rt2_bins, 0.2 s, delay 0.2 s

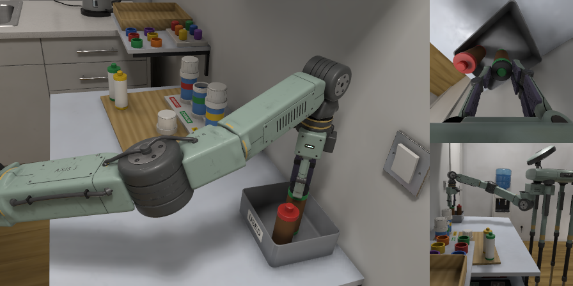R 860 -69 144, 0 0 -100, 59 81 0, 41. Base. Camera 430 -627 652, 31 79 -53, 94 -32 8

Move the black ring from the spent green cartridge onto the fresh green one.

0 128 128 130 128 128 128 188 128 128 128
